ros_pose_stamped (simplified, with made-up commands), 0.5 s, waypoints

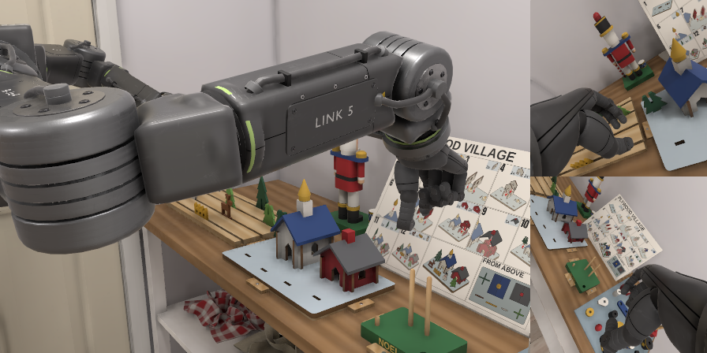R 495 -404 1048, 0 0 -100, 83 56 0, 24, tips 13 14 91, 14 65 91, 5 36 62, -9 34 55, -18 33 50. L 474 248 929, 13 -6 -99, -92 -39 -10, 20, tips 13 -23 104, 20 -55 105, 5 -56 105, -8 -34 55, -18 -33 50. Base. Camera 117 -910 1280, 35 90 -27, 93 -37 -4
right_pose: {position: {x: 0.4955, y: -0.4044, z: 1.0478}, orientation: {x: -0.468, y: -0.883, z: -0.001, w: 0.000}}
right_gripper: {position: 0.0244}
right_thumb: {thumb_x: 0.0132, thumb_y: 0.0135, thumb_z: 0.0910}
right_index: {index_x: 0.0135, index_y: 0.0648, index_z: 0.0911}
right_middle: {middle_x: 0.0054, middle_y: 0.0363, middle_z: 0.0619}
right_ring: {ring_x: -0.0086, ring_y: 0.0335, ring_z: 0.0554}
right_little: {little_x: -0.0181, little_y: 0.0327, little_z: 0.0497}
left_pose: {position: {x: 0.4736, y: 0.2475, z: 0.9291}, orientation: {x: -0.830, y: 0.553, z: -0.071, w: 0.012}}
left_gripper: {position: 0.0201}
left_thumb: {thumb_x: 0.0127, thumb_y: -0.0227, thumb_z: 0.1045}
left_index: {index_x: 0.0196, index_y: -0.0552, index_z: 0.1051}
left_middle: {middle_x: 0.0053, middle_y: -0.0555, middle_z: 0.1052}
left_ring: {ring_x: -0.0084, ring_y: -0.0343, ring_z: 0.0554}
left_little: {little_x: -0.0181, little_y: -0.0329, little_z: 0.0498}
base: {forward: 0.0000, left: 0.0000, turn_left: 0.000}

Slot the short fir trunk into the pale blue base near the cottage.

right_pose: {position: {x: 0.5016, y: -0.3989, z: 1.0470}, orientation: {x: -0.468, y: -0.884, z: 0.003, w: 0.001}}
right_gripper: {position: 0.0246}
right_thumb: {thumb_x: 0.0131, thumb_y: 0.0135, thumb_z: 0.0910}
right_index: {index_x: 0.0136, index_y: 0.0649, index_z: 0.0911}
right_middle: {middle_x: 0.0054, middle_y: 0.0365, middle_z: 0.0617}
right_ring: {ring_x: -0.0087, ring_y: 0.0335, ring_z: 0.0554}
right_little: {little_x: -0.0180, little_y: 0.0327, little_z: 0.0494}
left_pose: {position: {x: 0.4789, y: 0.2518, z: 0.9250}, orientation: {x: -0.830, y: 0.553, z: -0.070, w: 0.006}}
left_gripper: {position: 0.0206}
left_thumb: {thumb_x: 0.0128, thumb_y: -0.0227, thumb_z: 0.1045}
left_index: {index_x: 0.0196, index_y: -0.0553, index_z: 0.1050}
left_middle: {middle_x: 0.0053, middle_y: -0.0553, middle_z: 0.1053}
left_ring: {ring_x: -0.0084, ring_y: -0.0343, ring_z: 0.0555}
left_little: {little_x: -0.0180, little_y: -0.0330, little_z: 0.0495}
base: {forward: -0.0015, left: -0.0024, turn_left: 0.006}
